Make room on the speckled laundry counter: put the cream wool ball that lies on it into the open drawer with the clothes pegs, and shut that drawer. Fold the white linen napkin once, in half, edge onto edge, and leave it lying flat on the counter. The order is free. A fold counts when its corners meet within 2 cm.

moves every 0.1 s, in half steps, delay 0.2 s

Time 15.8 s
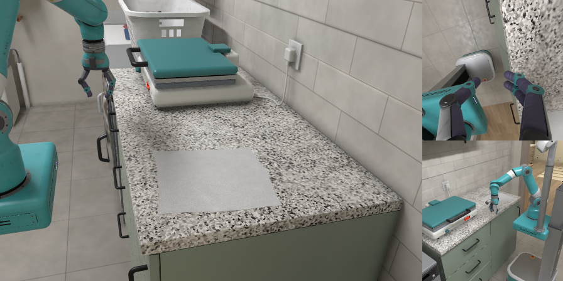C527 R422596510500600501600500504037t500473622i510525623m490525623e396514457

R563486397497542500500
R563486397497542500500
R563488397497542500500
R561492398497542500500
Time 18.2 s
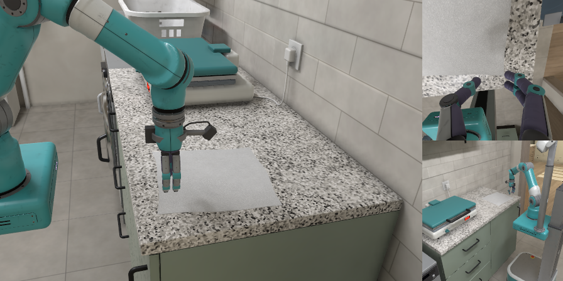C527 R483602408500600500519500402037t500474622i510525623m490525623e423520420

R478526484499468498500
R478526487500468500500
R478526487498466501500
R479526485500466500500
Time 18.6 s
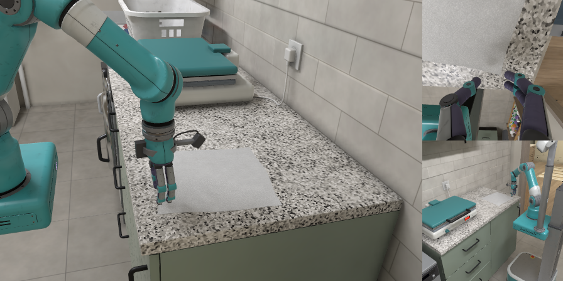C527 R478608405501600500542500409037t500474622i510525623m490525623e422519419

R479528485500468500500
R479532485500470500500
R482536489500474500500
R488534494500482500500
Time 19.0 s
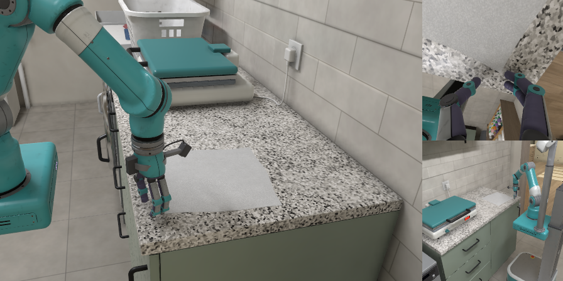C527 R474614402500600500563500422037t500474622i510525623m490525623e422519417

R491542494
R494544495t500501501i500498501m500499501
R503502498500500500500t500504501i500495501m500496501
R505502496t500505500i500494500m500495500
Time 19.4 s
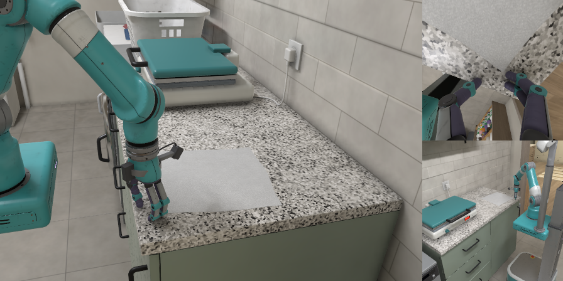C527 R472615402502600500571498429037t500475620i510527622m490526622e422519416

Rt500505500m500495500
R498504501i500496500m500496500
Ri500497500
hold
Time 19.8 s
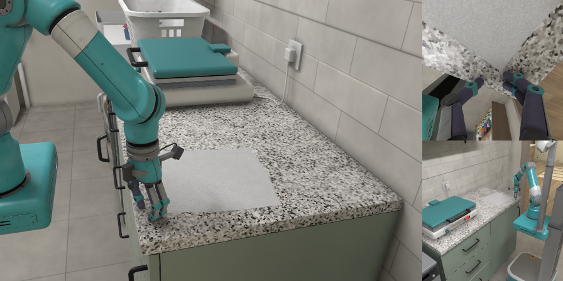C527 R473615401502600500571498429029t500479621i510522622m490522622e421519416

R500500500
hold
Rt500499500i500501500m500501500
Rt500498500i500502500
R500504500t500497501m500503501
Rt500497501i500503501
R501504502t500496501
hold
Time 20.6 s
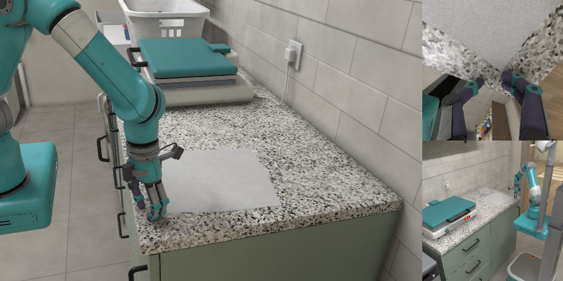C527 R473615401502600500571498429027t500480621i510521622m490521622e421519416

Rm500503500
Ri500502500
hold
R500506500501500502500t500504500i500496500m500496500
R500506500501500504500t500515496i500487497m500487497
R500508503501502504500t500527489i500477493m500477493
R498508504t500530483i500474489m500474489
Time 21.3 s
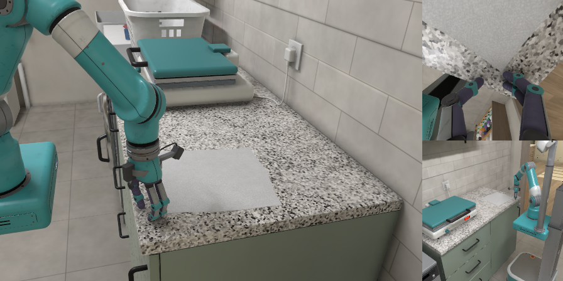C527 R473615401502600500571499430028t500480621i510522623m490522622e421519416

R496506505501500502500t500522486i500479491m500479491
R500500500500500500500t500513493i500485494m500485494
Rt500511495
Rt500512494i500487494m500487494
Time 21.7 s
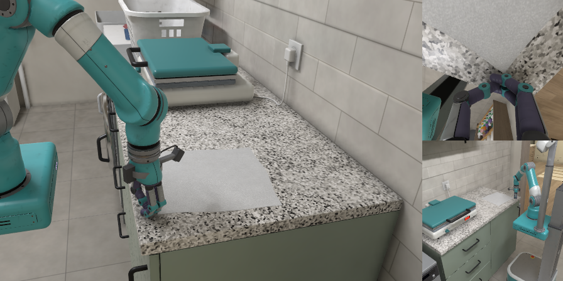C527 R472616402500600501571501429000t500503611i510502616m490502616e422520416

Rt500514492i500485493m500486493
Rt500515490i500484492m500484492
Rt500515490i500484492
R500486500t500506495i500494497m500493497
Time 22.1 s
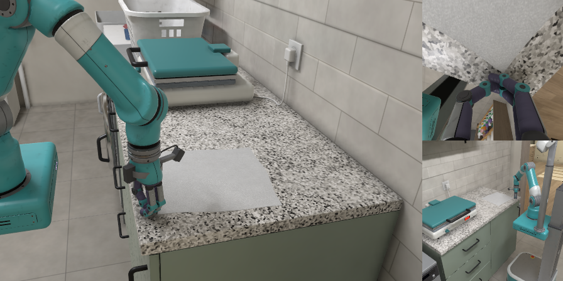C527 R473616402500600500570500429000t500506614i510498617m490498617e422520416

R500468500500502500500t500488504i500511504m500511504
R504460505500512500500t500473507i500527507m500527507
R510466510500524500500t500470508i500528507m500528507
R517476513500532500500t500470508i500527506m500527506
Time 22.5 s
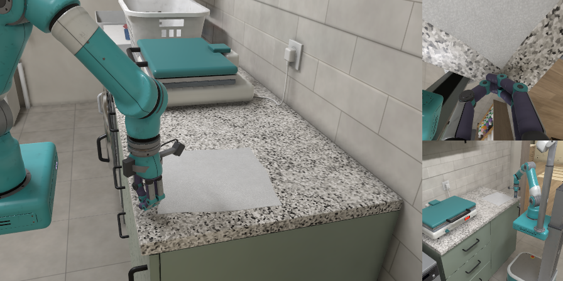C527 R473612402500600500569500428000t500505613i510498617m490498617e421518417

R517488513500534500500
R515494514500536500500
R516498515500536500500t500497500
R518500514500536500500
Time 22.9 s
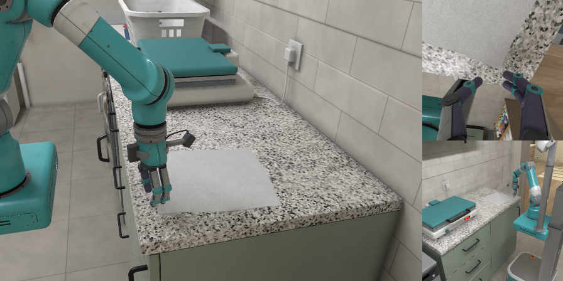C527 R476607404500600500551500414034t500475622i510524623m490524623e420518418

R518500514500536500500
R519504513500532500500
R523512511500522500500m500499500
R518512507500512500500i500499500
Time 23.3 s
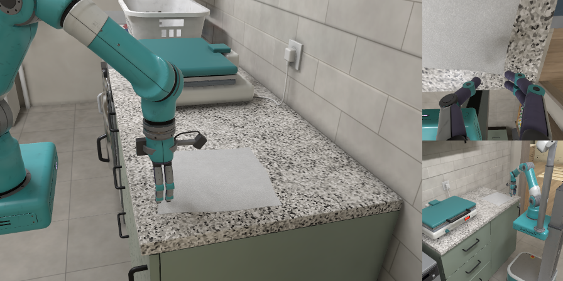C527 R479607407500600500526500403038t500473622i510526623m490526623e422519419

R507506502500506500500
hold
hold
R500516500
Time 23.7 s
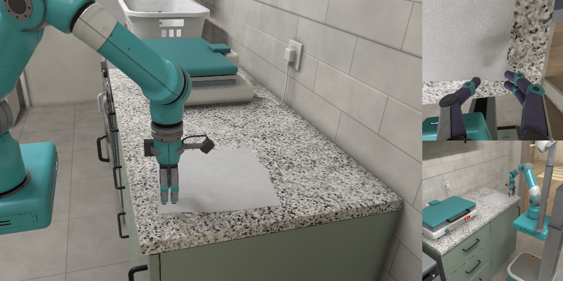C527 R482609409500600500517500402037t500473622i510525623m490525623e425521420

R500530500
R500530500
R500522500
R500512500
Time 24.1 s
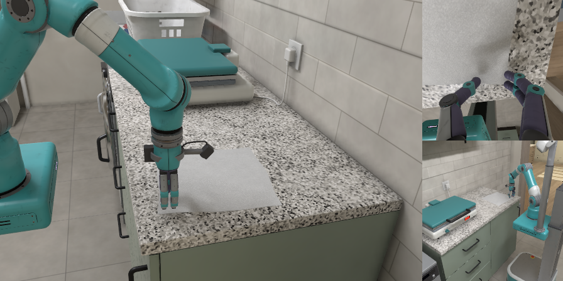C527 R482613409500600500518500402037t500473622i510525623m490525623e427522420

hold
Rm500501500
Ri500501500
hold
R500504500
hold
Rt500501500
hold
R500506500
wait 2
R501504502t500505500i500496500m500496500
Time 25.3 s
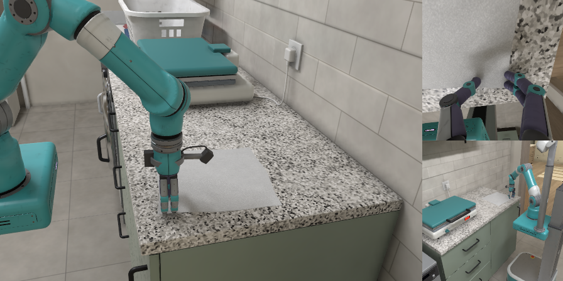C527 R482615409500600500518499402037t500474622i510525623m490525623e428523419

R500504503
R499504506503498500500i500495500m500495500
R499504506t500504500i500496500m500496500
R499504506t500504500i500496500m500496500
R499504508t500504500i500496500m500496500
R499504508t500504500i500496500m500496500
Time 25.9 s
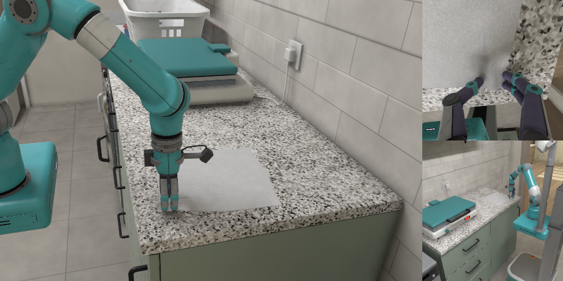C527 R482615409500600500518500402028t500479622i510521623m490521623e427523419

R499504506t500504500i500496500m500496500
R499506506t500504501i500496501m500496501
R499506506i500496501
R499506506t500504501i500496501m500496501
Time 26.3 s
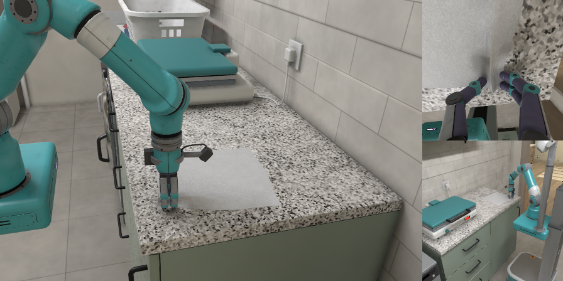C527 R482615411500600500518500402019t500484622i510517623m490517622e427523420

R499506506t500505500i500495500m500495500
R499506508t500505500i500495500m500495500
Rt500505500i500495500m500495500
R499506506t500505500i500495500m500495500
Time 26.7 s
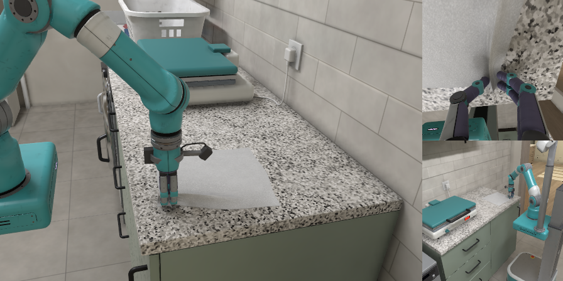C527 R482615412500600501518501402010t500489622i510512623m490513623e427522421

R500506503t500505500i500495500m500495500
Rt500505500i500495500m500495500
Rt500501500i500494500m500494500
R500506500i500499499m500494499
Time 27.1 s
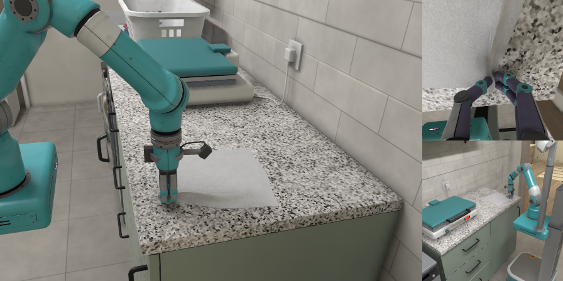C527 R482614413500600501518501402001t500493623i510509624m490509623e427522421

Rm500493499
Rm500493499
Rt500514493i500488495m500490495
Rt500526483i500478489m500481488
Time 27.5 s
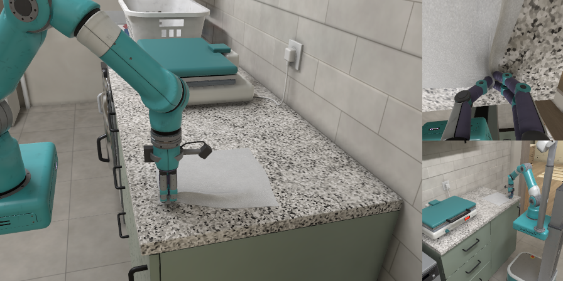C527 R482614413500600501518501402000t500493623i510508623m490505624e427522421

Rt500534473i500472483m500474481
Rt500532474m500475482
Rt500531475m500476483
Rm500476484
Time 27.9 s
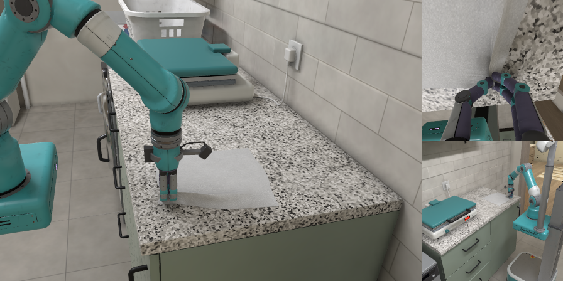C527 R481615413500600501518501402000t500496622i510504622m490502622e427522421

R500500500t500530476
R499486506494500499500
R495462514489500498500
R492442526483500497500
R488434538478498497500
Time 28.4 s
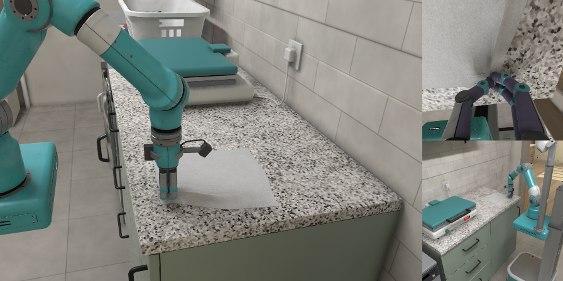C527 R481613414500600498518498402000t500496621i510504622m490502622e426522422

R486440552476498495500
R482450563476500495500
R481466571478500497500
R481484579478500497500
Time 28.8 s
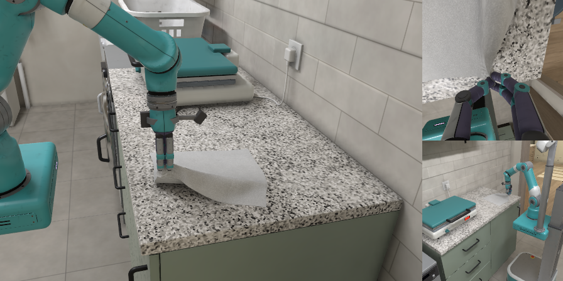C527 R479600423504598483519482403000t500496621i510504622m490502622e418516429

R482506580479500498500
R483526577482500499500
R487544569486500498500
R489554563
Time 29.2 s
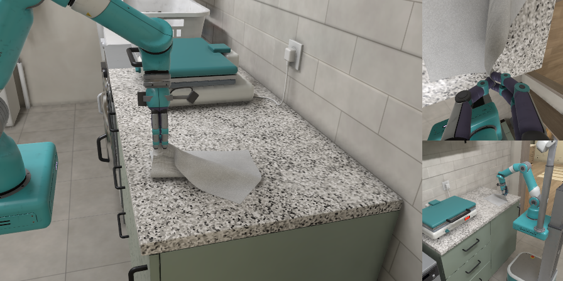C527 R475598439506594467518466408000t500496621i510504622m490501622e415515438

R490554550
R492548536
R494534519503500500500
hold
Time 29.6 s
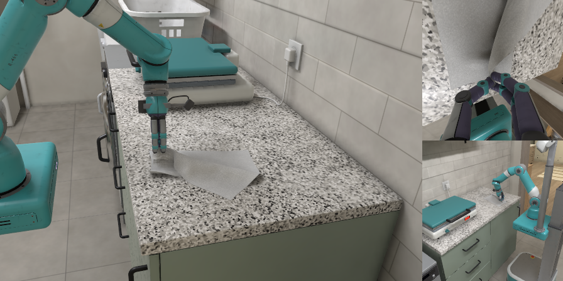C527 R472608451507592462518461410000t500496621i510504622m490501622e419519447

R500502500
hold
hold
R500498503
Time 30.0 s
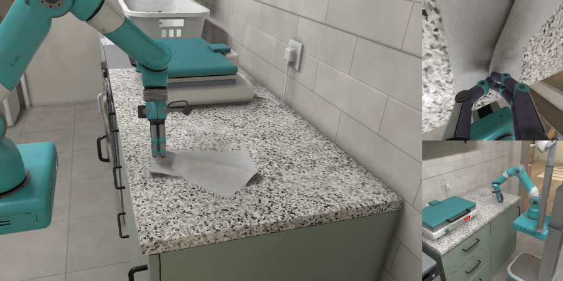C527 R472611453507593463518462409000t500496621i510504622m490501622e421521448

R499498508
R499498513
R499496513
R499496508
hold
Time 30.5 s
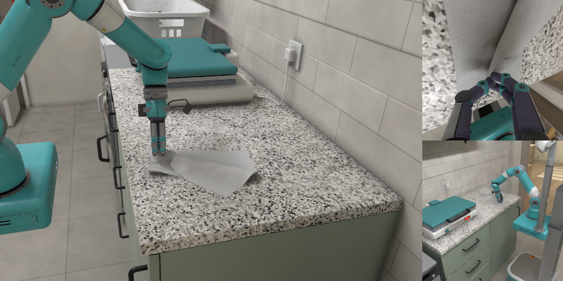C527 R472611455507593463518462409000t500496621i510504622m490501622e420521449

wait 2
R500500497t500525481i500481488m500482488
R499498496t500504495i500500498m500502498
R501498494t500479501i500521502m500524502
R501498494t500472502i500527502m500527502
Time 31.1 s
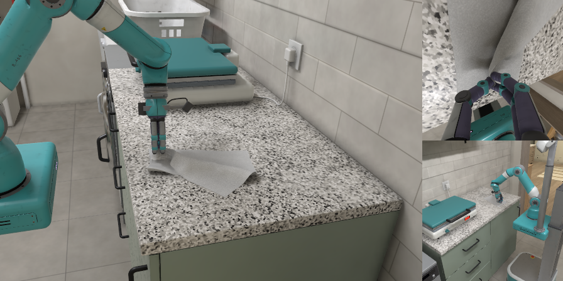C527 R472611455507593463518462409000t500496621i510504622m490501622e420521449

R502498493t500471502i500527501m500529501
R501498494t500485500i500515500m500516500
R501498494i500506500m500507500
R501496494i500501500m500501500
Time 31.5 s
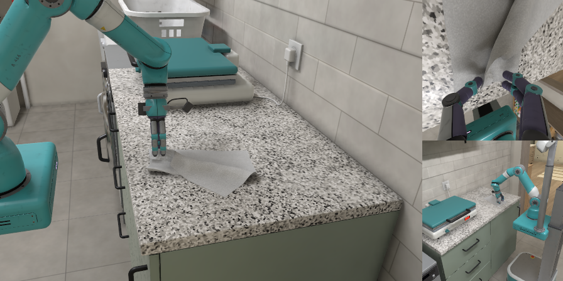C527 R472610454507593463518462409039t500472623i510526624m490525624e420521449

R502496493
R502498493
R501498494t500501500
R501498494
